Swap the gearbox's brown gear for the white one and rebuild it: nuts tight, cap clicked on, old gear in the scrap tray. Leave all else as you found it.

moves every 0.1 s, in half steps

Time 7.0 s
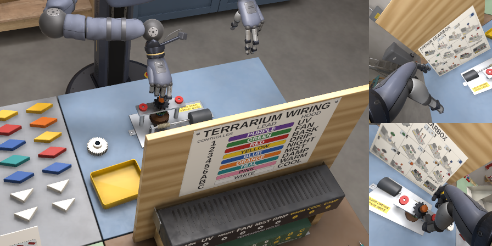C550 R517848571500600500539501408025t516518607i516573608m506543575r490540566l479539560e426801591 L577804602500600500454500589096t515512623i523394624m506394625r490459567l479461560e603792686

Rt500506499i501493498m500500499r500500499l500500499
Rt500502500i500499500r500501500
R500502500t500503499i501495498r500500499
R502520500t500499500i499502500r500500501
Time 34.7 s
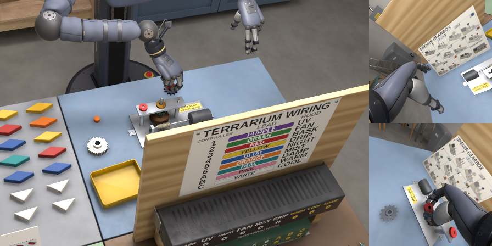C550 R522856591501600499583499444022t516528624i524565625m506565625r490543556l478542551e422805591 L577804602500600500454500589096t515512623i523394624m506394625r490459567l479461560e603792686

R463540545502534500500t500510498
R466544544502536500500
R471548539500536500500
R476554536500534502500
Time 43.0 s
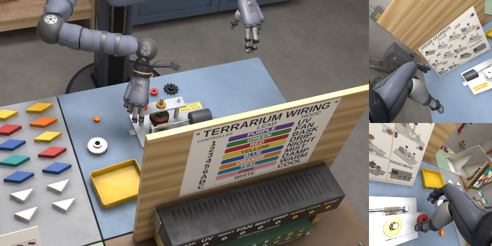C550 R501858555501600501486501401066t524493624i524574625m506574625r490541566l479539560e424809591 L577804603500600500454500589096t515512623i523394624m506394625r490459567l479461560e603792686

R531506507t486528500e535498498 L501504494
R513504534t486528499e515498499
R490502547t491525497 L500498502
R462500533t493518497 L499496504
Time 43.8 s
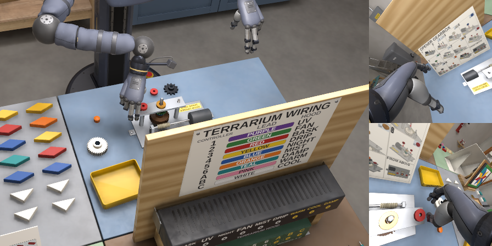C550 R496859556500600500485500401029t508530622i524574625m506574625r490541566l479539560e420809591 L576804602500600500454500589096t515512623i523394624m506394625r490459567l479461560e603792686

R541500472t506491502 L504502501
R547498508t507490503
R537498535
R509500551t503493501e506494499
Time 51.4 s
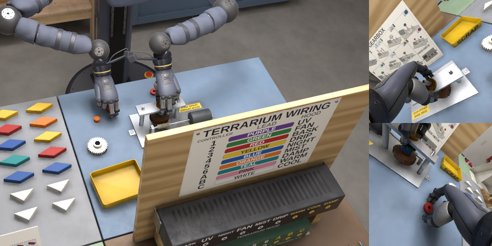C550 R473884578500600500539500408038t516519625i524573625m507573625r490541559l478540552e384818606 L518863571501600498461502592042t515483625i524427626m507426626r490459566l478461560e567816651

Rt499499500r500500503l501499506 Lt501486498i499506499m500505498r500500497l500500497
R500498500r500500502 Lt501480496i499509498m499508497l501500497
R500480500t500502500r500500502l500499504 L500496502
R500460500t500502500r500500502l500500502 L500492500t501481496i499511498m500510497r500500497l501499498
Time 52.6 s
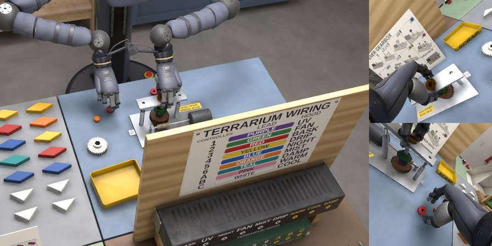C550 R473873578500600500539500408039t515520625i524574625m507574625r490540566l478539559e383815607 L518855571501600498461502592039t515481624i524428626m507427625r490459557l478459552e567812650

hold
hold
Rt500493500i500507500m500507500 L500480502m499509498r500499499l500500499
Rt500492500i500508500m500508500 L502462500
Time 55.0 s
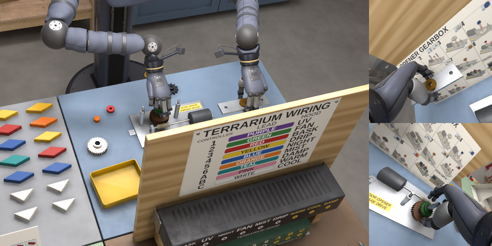C550 R518865571501600498539498408055t515512625i524582625m507582625r490540566l478539559e426813591 L584832555501600498461502592039t515481624i524428626m506427625r490457556l478458551e579801658

R500520502
hold
hold
hold
Rt500507500i500495500m500495500
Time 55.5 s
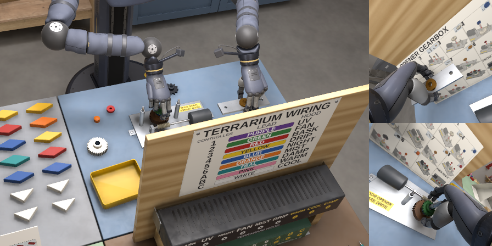C550 R518868571501600498539497408055t515512625i524582625m507582625r490540566l478539559e426815591 L584832555501600498461502592039t515481624i524428626m506427625r490457556l478458551e579801658

hold
Ri500495500m500495500
Rt500504500i500495500m500495500
Rt500504500i500495500m500495500 L500498500
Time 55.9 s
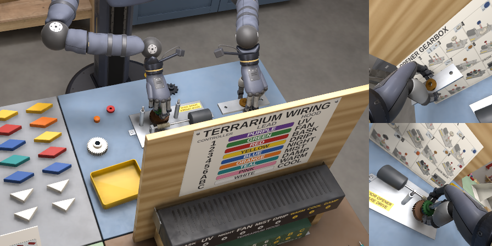C550 R518868571501600498539497408042t515518625i524575625m507575625r490540566l478539559e426815591 L584832556501600498461502592039t515481624i524428626m506427625r490457556l478458551e579801658

Rt500499500i500495500m500495500
Rt500500499i499500500m500499500
Rt500506499i499499500m499498499r500500499
Rt500510499i499498500r500500497l501500497 Lt503480496
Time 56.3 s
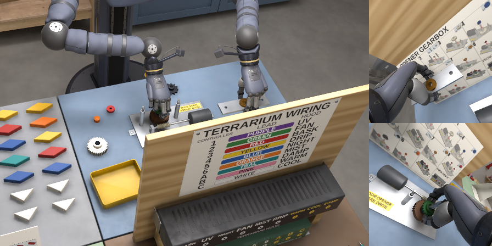C550 R518868571501600498539497408041t515518624i523574625m507574626r490540566l478539559e426815591 L584832555501600498461502592039t515481624i524428626m506427625r490457556l478458551e579801658

Rm500497499
R500484500i500496499m500496499r500500497
R498456500t500506499r500500497l501500498
R498430500t500505499i500497499m500497499l500500498
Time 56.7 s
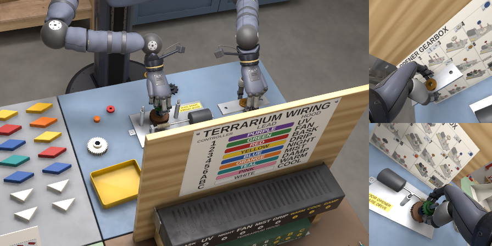C550 R517862571501600498539497408039t515519625i524573625m506574625r490540562l479539556e426813591 L584832555501600498461502592039t516481624i524427626m506427625r490457556l478458551e579801658

R500412500r500501498l500501498e498456498
R498420510e500456498 Lt501480496
R497442524e500470500
R492472547e500484500
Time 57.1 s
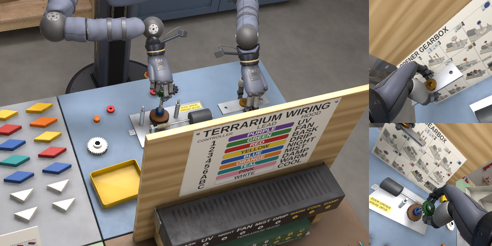C550 R517847574501600497539497408039t515519624i524573625m506574625r490541560l479540554e426805591 L584832555501600498461502592039t516481624i524427626m506427625r490457556l478458551e579801658

R486496575e496496501
R482520590e498506500 Le500500502
R480540592t501506499r500501499
R484556582t501507499l500500499
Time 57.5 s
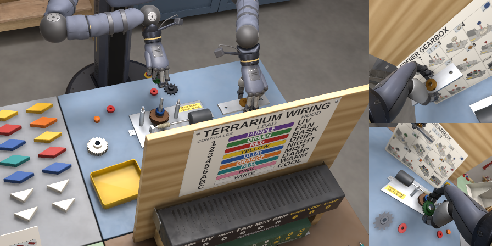C550 R514851591501600497539497408039t515519624i524573625m506574625r490541560l479540554e426806591 L584831555501600498461502592039t516481624i524427626m506427625r490457556l478458551e579800658

R486574573r500501498
R490582555t500505500r500501499 Lt500480496
R493590539e512544503
R496584526r500500501l501500501
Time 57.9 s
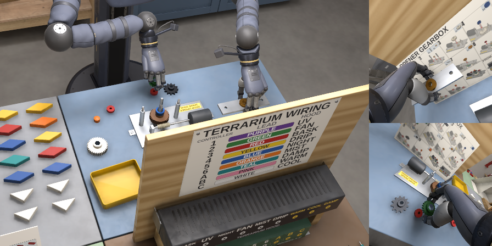C550 R511871604501600497539497408039t515519625i524573625m506574625r490542559l478540553e429816591 L584832555501600498461502592039t515481624i524428626m506427626r490457556l478458551e579800658

R497566514t500506499
R497550505
R500536502
R500522500
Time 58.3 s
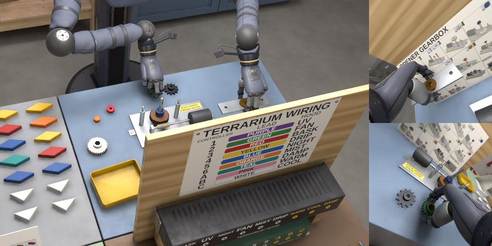C550 R511881605501600498539498408039t515519625i524573625m506574625r490542560l479540554e429823592 L584832555501600498461502592039t515481624i524428626m506427626r490457556l478458551e579800658

R500508500
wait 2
Rt500503500i500499500m500499500
Rt500499500i500499500m500499500
Rt500498500i500502500m500501500
Rt500497500i500503500m500503500
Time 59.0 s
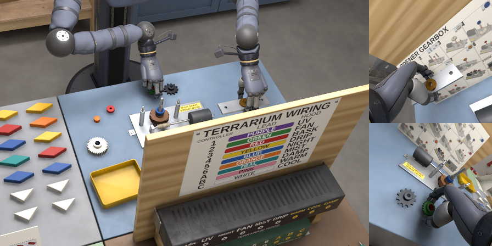C550 R511881605501600498539497408041t515517625i524574625m506574625r490542560l479540554e429823592 L584832555501600498461502592039t515481624i524428626m506427626r490457556l478458551e579800658

Rt500497500i500505500m500505500
Rt500494500i500506500m500506500r500499502l500500501
Ri500505500m500505500r500500502l500499502
Rt500497500r500500503l500499504
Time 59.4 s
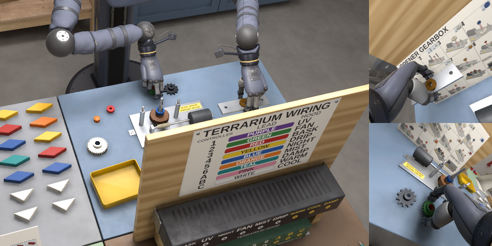C550 R511881605501600498539497408053t515512625i524580625m506581625r490541561l479540555e429823592 L584832555501600498461502592039t515481624i524428626m506427626r490457556l478458551e579800658

Ri500502500r500500502l500499504
Rr500500502l500500502
R500484500r500500502l500500502
R500456500
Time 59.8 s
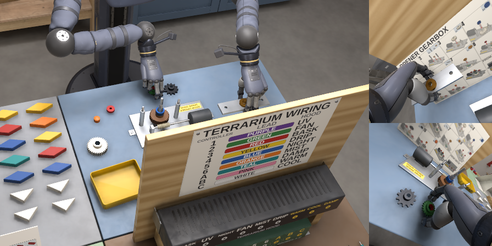C550 R511880605501600498539498408055t515511625i524582625m506582625r490541564l478539559e429823592 L584832555501600498461502592039t515481624i524428626m506427626r490457556l478458551e579800658

R500432498e499462494
R502420492r500499501e494450490
R503416476502500500500e489448494
R506416462r500499501e490454498
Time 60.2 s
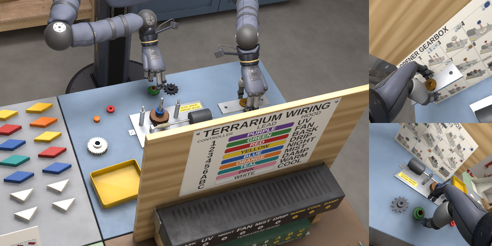C550 R511867603501600498539497408055t515511625i524582625m506582625r490541565l478539560e428813591 L584832555501600498461502592039t515481624i524428626m506427626r490457556l478458551e579801658

R509420449e488454497
R512428437
R514436429502500500500
R515444421
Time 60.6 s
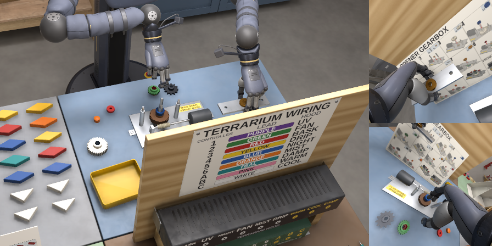C550 R514848589501600499539499408055t515511625i524582625m506582625r490540566l478539560e426805591 L584832555501600498461502592039t515481624i524428626m506427626r490457556l478458551e579801658

R515462421
R514482425500500500500
R511504441e506500499
R507528461e504510499
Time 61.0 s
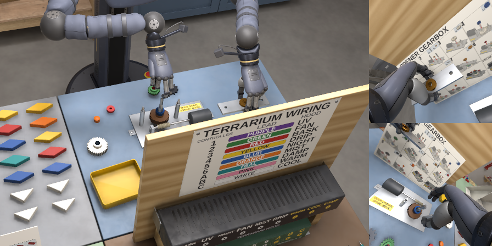C550 R517844574500600500539500408055t515511625i524582625m506582625r490540566l478539560e426804591 L584832555501600498461502592039t515481624i524428626m506427626r490457556l478458551e579801658

R504550480e498522500
R501570494e500530500
R498576500
R498578500
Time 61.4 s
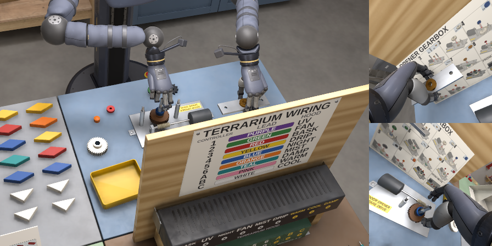C550 R518857571500600500539500408055t515511625i524582625m506582625r490540566l478539560e426809591 L584832555501600498461502592039t515481624i524428626m506427626r490457556l478458551e579801658

R500570502500500500500
R502552502
R500530502
R500514502
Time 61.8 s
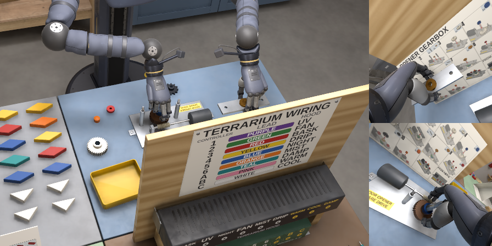C550 R518869571500600500539500408055t515511625i524582625m506582625r490540566l478539560e426816591 L584832555501600498461502592039t515481624i524428626m506427626r490457556l478458551e579801658

hold
hold
R498498500
Rt500505500i500495500m500495500
hold
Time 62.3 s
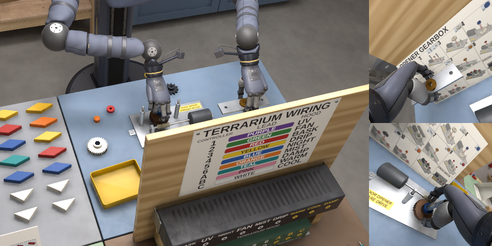C550 R517870571500600500539500408054t515512625i524581625m506581625r490540566l478539560e426816591 L584832555501600498461502592039t515481624i524428626m506427626r490457556l478458551e579801658

Ri500495500m500495500
Rt500504500i500495500m500495500 Lt502480496m500509497
Rt500504500i500495500m500495500
Rt500504500i500495500m500495500
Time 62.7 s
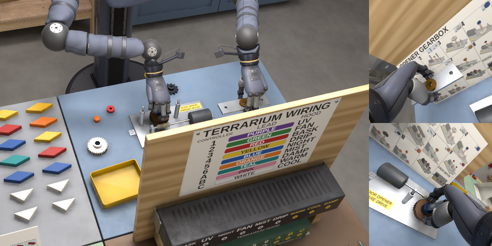C550 R517870571500600500539500408043t515517625i524575625m506575625r490540566l478539560e426816591 L584832555501600498461502592039t515481624i524428626m506427625r490457556l478458551e579801658

Rt500505500i500496500m500495500
Rt500505500i500496500m500495500
Rt500505500i500496500m500495500
Rt500505500i500496500m500495500
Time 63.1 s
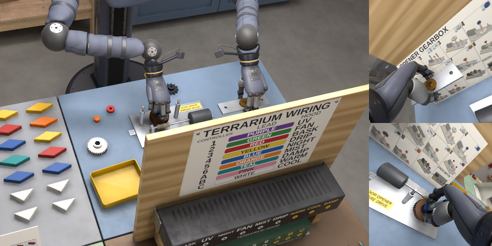C550 R517870571500600500539500408031t515523625i524569625m506568625r490540566l478539560e426816591 L584832555501600498461502592039t515481624i524428626m507427625r490457556l478458551e579801658

Rt500505500i500496500m500495500
Rt500501500i500496500m500499500
Rt500503499i499500500m500499499
Rt500507498i499499499m500497498r500500499l501500499
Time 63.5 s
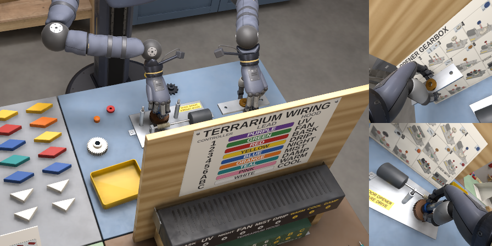C550 R517870571500600500539500408026t515525625i524566625m506566625r490540566l478539560e426816591 L584832555501600498461502592039t515481624i524428626m507427625r490457556l478458551e579801658

Rt501512497i499497499m500495498r500500497l501500497
Rt501512498i500495499
R500490500t501511498m500494499r500500497l501500497
R500470500r500500497l501500497
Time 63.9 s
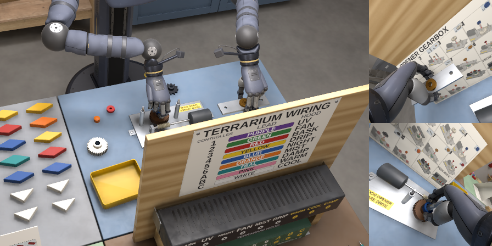C550 R517869571500600500539500408024t515527625i524566625m507566625r490540563l479539557e426816591 L584832555501600498461502592039t515481624i524428626m507427625r490457556l478458551e579801658

R502448500
R502432502r500500497l500500498e498460498
R500424502r500500497l500500498
R500424500
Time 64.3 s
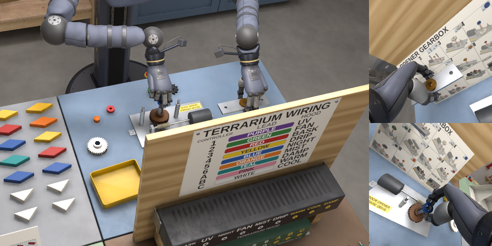C550 R517854571500600500539500408024t515526625i524566625m507565626r491540559l479539554e426809591 L584832555501600498461502592039t515481624i524428626m507427625r490457556l478458551e579800658

R494438509r500501498l500501498
R484454519
R467480538
R450502561r499501499l500501499
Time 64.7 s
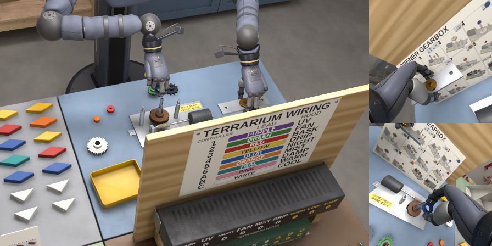C550 R513846577500600500539500408024t515526625i524566625m507565626r491541557l479540552e423805591 L584832555501600498461502592039t515481624i524428626m507427625r490457556l478458551e579800658

R439528573e447506507
R439548571
R447566564m499494498r500502499l500501499
R455580556
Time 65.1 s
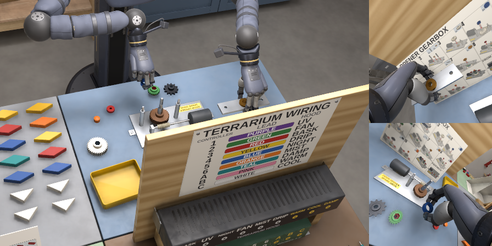C550 R500858591500600500539499408024t515526625i524566625m506565626r490542556l478542551e413809593 L584832555501600498461502592039t515481624i524428626m507427625r490457556l478458551e579801658

R463588545
R472592533
R483586521e488542508
R492572510e497530505
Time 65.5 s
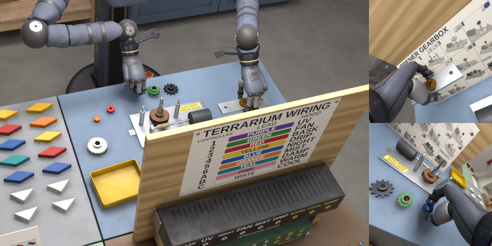C550 R495875597500600500539500408024t515526625i524566625m506565626r490543556l478542551e409819595 L584832555501600498461502592039t515481624i524428626m507427625r490457556l478458551e579800658

R497554505
R497538503
R500522502t499510498
hold
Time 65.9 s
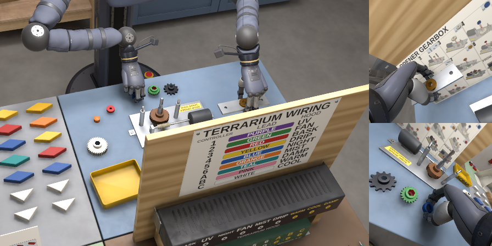C550 R495884598500600500539500408024t515526625i524566625m506565626r490543556l478542551e409823595 L584832555501600498461502592039t515481624i524428626m507427625r490457556l478458551e579800658

R500500500
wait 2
Rt500505499i500498499m500498499
Rt501500500i500501500m500501500
Rt500498500i500502500m500502500
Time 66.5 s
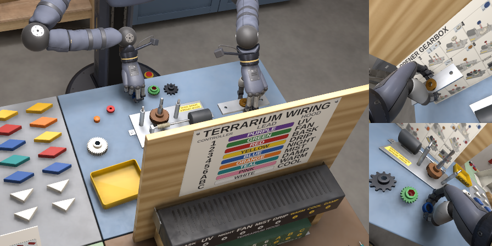C550 R495884598500600500539500408026t515526625i524567625m506566626r490543556l478542551e409823595 L584832555501600498461502592039t515481624i524428626m507427625r490457556l478458551e579800658

Rt500497500i500503500m500503500
Rt500496500i500504500m500504500
Rt500492500i500507500m500508500r500499502l500499501
Rt501492500m500507500r500497503l501497503
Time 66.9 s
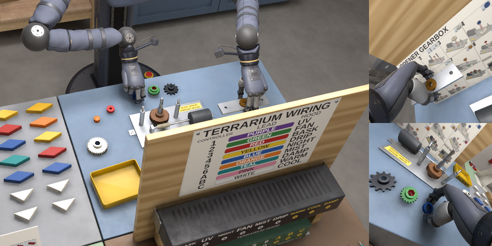C550 R495884598500600500539500408034t514522625i524571625m506570626r490543556l478542551e409823595 L584832555501600498461502592039t515481624i524428626m507427625r490457556l478458551e579800658

Rt501493499r500498506l500499504
Rt500498500r500499504l500499503
Rt500501500l500500506
R500488500t500503500r500500502
